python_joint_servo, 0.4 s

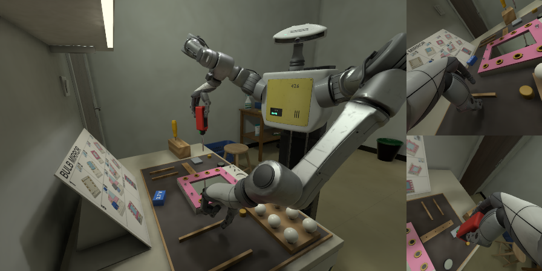R joints 120 58 -103 113 -82 102 -34, 495 -206 273, 0 0 -100, 22 -97 0, 36, tips 14 25 134, 25 76 135, 7 77 135, -11 76 131. L joints 95 46 -134 83 41 31 50, 714 119 49, 7 -25 -97, -27 93 -26, 27, tips 14 -21 134, 16 -81 135, 7 -47 80, -11 -43 71. Torso joints 686. Base. Camera 1000 444 426, -59 -75 -29, -77 63 -5
right.servo_j([2.087, 1.013, -1.806, 1.974, -1.431, 1.786, -0.587])
right.gripper.move(0.036)
right.move_thumb(0.014, 0.025, 0.134)
right.move_index(0.025, 0.076, 0.135)
right.move_middle(0.007, 0.077, 0.135)
right.move_ring(-0.011, 0.076, 0.131)
left.servo_j([1.652, 0.810, -2.340, 1.443, 0.721, 0.543, 0.874])
left.gripper.move(0.027)
left.move_thumb(0.014, -0.021, 0.134)
left.move_index(0.016, -0.081, 0.135)
left.move_middle(0.007, -0.047, 0.080)
left.move_ring(-0.011, -0.043, 0.071)
torso.move(0.686)
base.move(0.000, 0.000, 0.000)

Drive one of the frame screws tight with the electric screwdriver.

right.servo_j([2.103, 0.782, -1.729, 1.887, -1.421, 1.748, -0.633])
right.gripper.move(0.021)
right.move_thumb(0.019, 0.067, 0.117)
right.move_index(0.022, 0.051, 0.127)
right.move_middle(0.006, 0.064, 0.131)
right.move_ring(-0.011, 0.070, 0.130)
left.servo_j([1.651, 0.810, -2.339, 1.444, 0.721, 0.542, 0.872])
left.move_thumb(0.013, -0.021, 0.134)
left.move_index(0.016, -0.082, 0.135)
left.move_middle(0.006, -0.047, 0.080)
left.move_ring(-0.011, -0.043, 0.072)
torso.move(0.687)
